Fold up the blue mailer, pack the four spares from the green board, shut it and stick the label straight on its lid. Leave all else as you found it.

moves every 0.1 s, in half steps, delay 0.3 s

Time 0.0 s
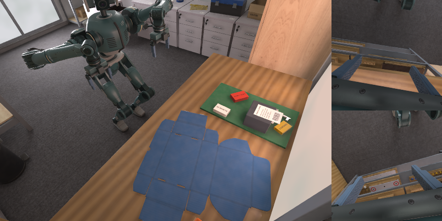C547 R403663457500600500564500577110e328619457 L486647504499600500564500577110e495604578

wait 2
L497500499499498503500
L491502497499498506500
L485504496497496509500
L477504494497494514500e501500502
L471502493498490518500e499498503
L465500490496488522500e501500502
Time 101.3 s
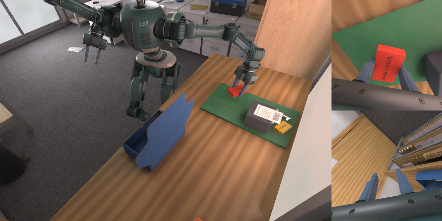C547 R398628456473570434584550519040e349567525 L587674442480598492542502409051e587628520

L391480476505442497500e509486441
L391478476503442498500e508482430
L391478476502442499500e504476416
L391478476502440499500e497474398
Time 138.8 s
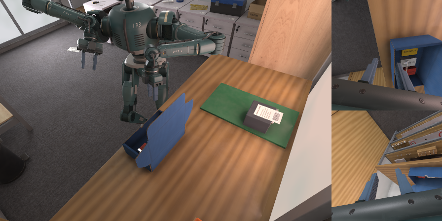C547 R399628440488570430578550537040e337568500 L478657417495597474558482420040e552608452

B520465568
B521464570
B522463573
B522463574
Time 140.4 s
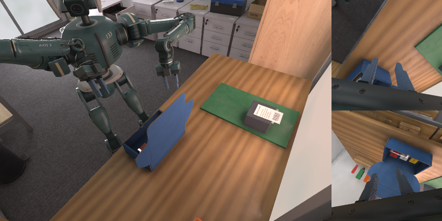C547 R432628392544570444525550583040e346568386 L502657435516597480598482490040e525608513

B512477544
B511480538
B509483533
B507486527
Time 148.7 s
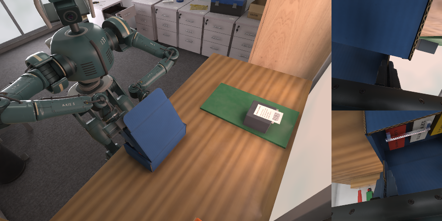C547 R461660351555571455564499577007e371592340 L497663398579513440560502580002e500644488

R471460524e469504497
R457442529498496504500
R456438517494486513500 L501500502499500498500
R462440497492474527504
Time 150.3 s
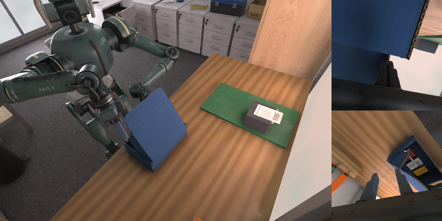C547 R460629344523596482463525589039e370579345 L497663398579512440561500579002e501644489

R549514585504466514500e573498531
R540516589505470511500
R528518582504476509500 L500500500499500498500
R507524568501484504500
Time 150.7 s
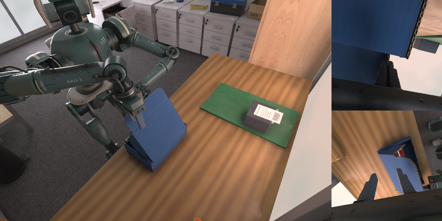C547 R471629355512599490433515573045e388577350 L497663398578513439562500579002e501643489

R483532547496492498500
R476544528492498488500e474498486 L500498500
R483558514487502480500e471498486 L500496500
R497560502489502483500 L500496500502502499500
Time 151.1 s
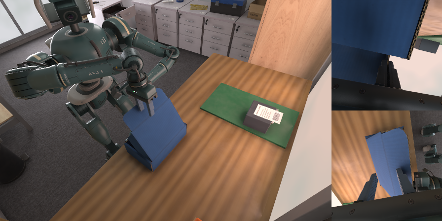C547 R476633371508599493422510562044e399578355 L497663398578513439562500579002e501643489

R511554491498500497500
R518548483513500516500
R523542480528502534500
R518530483529502533500
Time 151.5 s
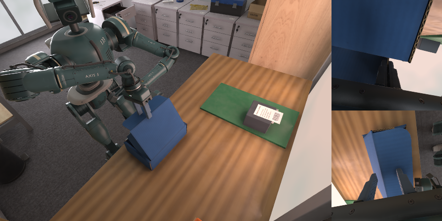C547 R473643374518597486423523560045e394577353 L497663398578512438562499578002e501643490

R511518491515500516500
hold
hold
R501504497499502498497
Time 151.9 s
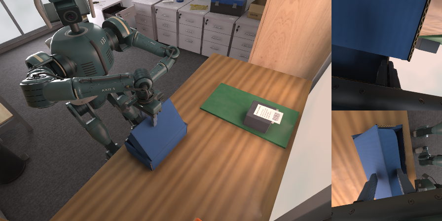C547 R476649371496600502422496562045e404586354 L498663398578513438562499578002e501643490

R501504497499502498496 L499498498499502498510
hold
L487496509
L467498529
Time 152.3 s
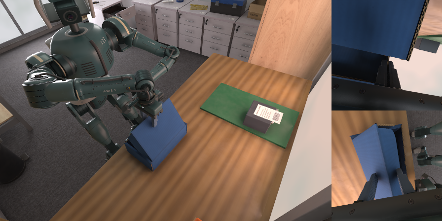C547 R476650371496600503421495562044e405587355 L497663398578513438562499578002e501643490

L457496543500500500503e498508508
L462494552e503504515
R501504497502500499503 L483494562e507498536
L507496572e513492563
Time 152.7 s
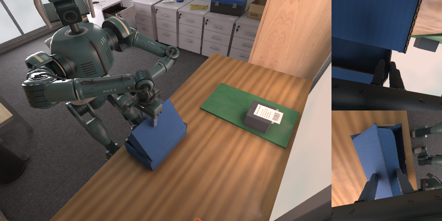C547 R477650371496600502422496562042e405587355 L494662401577512438563499578012e501644491

R498510501499502498500 L517496561e511488560
R496524508496504498500 L510500529
R492534513493506493500e489496495 L503500505
R490538514487504484500e477488491
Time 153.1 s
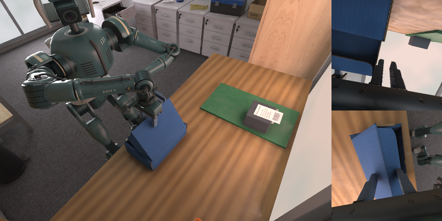C547 R476650371497600503421495562046e405587354 L490661416577512438563499578015e502643499

R487538513482502476500
R486536512481502474500
R488536508481500474500
R489536505479500476500
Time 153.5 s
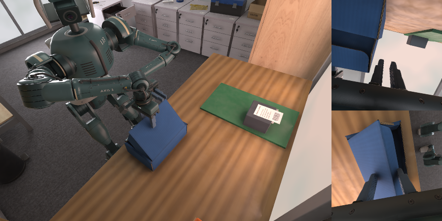C547 R475656374505600495423507563046e402586353 L491661418577512438563499578015e503643503

R489538505479500476500
R491538504479502476500e502490506
R492530503485500481500
R496514501494500492500
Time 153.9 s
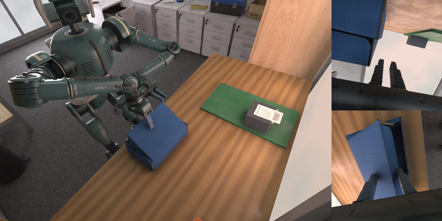C547 R472662376524595479427532560046e398583352 L491661418577512438563499578015e503643503

hold
hold
R492504506508500512514
R486504514516500521527
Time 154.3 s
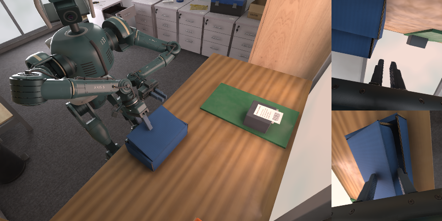C547 R471667377535589471431546557047e399582353 L491661418577512438563499578015e503643503

R484506515519500521500
R485510517519500521523
R484518515516500521500
R487522513514500517500
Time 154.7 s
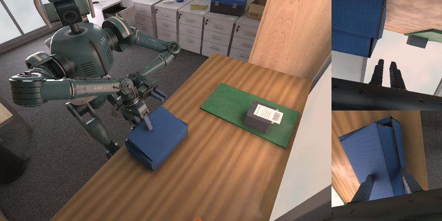C547 R469667379527594478428535560066e398583353 L491661418577512438563499578015e503643503

R491526508509500511500
R494526506
R497526502e508508502
R498524501e508506502
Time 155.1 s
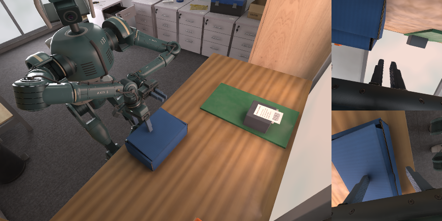C547 R466670381514598488425519563085e399586352 L491661418577512438563499578015e503643503

R498516501e506506501
Re502504499
hold
hold
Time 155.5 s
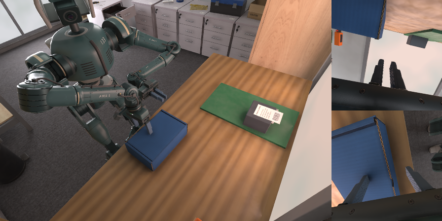C547 R466675382514598488424518563085e401588351 L491661418577512438563499578015e503643503

R498498501 L526502507527502508505
R498490501 L552500516552506516512
R500484500 L558490529557510520500
R503480501 L550484539555512521500e515412569
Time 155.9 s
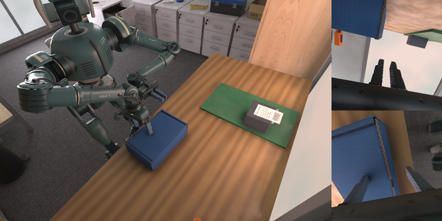C547 R466675382514598488424519563085e401588351 L491661418577514438563498578015e503643503

R500482500 L544476552553514522500e504414579
R500482500 L539470566548514521506e491424585
R500482500 L533462579545516521500e481432591
R500482500e498496501 L529458587543516522500e472442588
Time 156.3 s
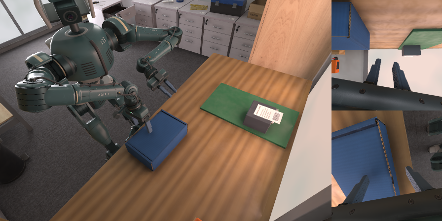C547 R466672382514598489424518563085e400587351 L503658425568549446570477567027e507627515

R500484500e494490502 L528454589543518522500
R500484500 L526454590542520523507
R500482500 L526454590539520522500
R500482500 L526454590538522525500
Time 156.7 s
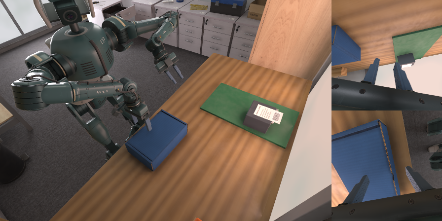C547 R466668382513598489424518563085e399585351 L511649442552575459582470549033e503612535

R500484500 L526454590537522526500
R500486500 L523456585534522526500
R500490500 L515474555523514516500
L506492520
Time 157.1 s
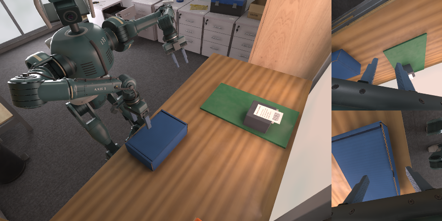C547 R466665382514598489424518563085e398583352 L516640459535590473592474530040e497607547

hold
hold
hold
hold
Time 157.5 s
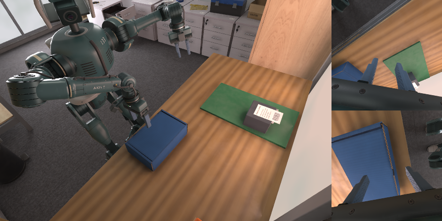C547 R466663382513598489424518563085e397583352 L519633471521596484597482517040e495606549

R502502499 L500504500
hold
hold
hold
B500501499
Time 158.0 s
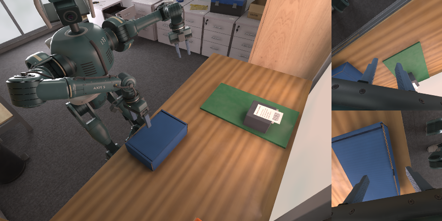C547 R466663382514598489424518563085e397583352 L519634471521597484597482517040e495606549

B499503495
L503502501 B498506490
B497510485
B496513480
L500500500 B494517475
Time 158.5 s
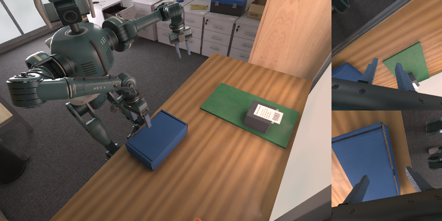C547 R466663382513598489425518563085e397583352 L519634470521597484597482516040e496606549

B493520470
B493523466
B493525462
B492528457
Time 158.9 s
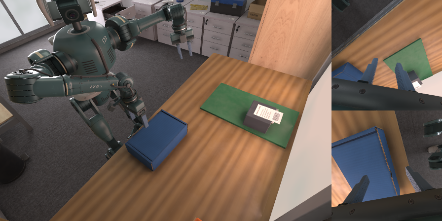C547 R462663383513598488428518568085e392583357 L521634468520597483598482511040e502606548

B491530454
B491532451
B490534448
B490536445
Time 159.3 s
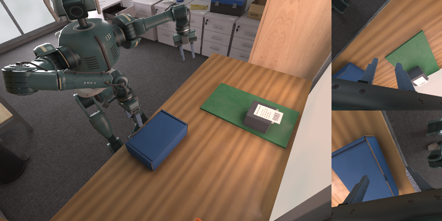C547 R456663385511598487436518575085e384583368 L524634463518597481598482500040e514606545

B490538443
B489539441
B489539440
B489540439
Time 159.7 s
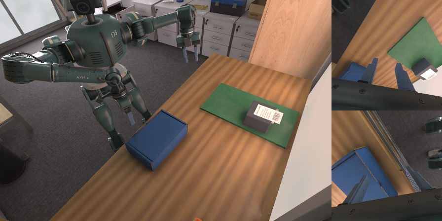C547 R448663390509598485449518584085e374583384 L527634456515597479597482484040e530606538

B489540439
B489540439
B489540440
R500500500 B489539441
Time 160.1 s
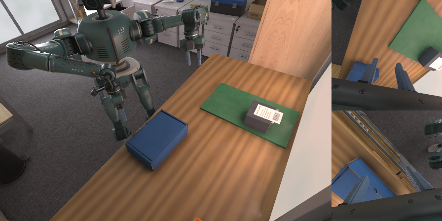C547 R441663395507598484463518591085e366583404 L530634449511597477593482469040e548606528

B489538442
B490537443
B490536446
L500500500 B490534448
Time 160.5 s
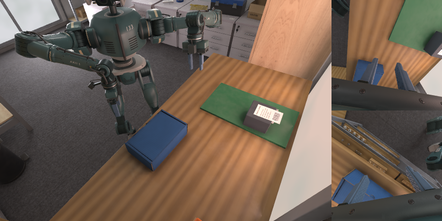C547 R433663404503598483482518597085e361583425 L531634438506597475585482451040e563606514

B491532451
B492529455
B492527459
B492525462
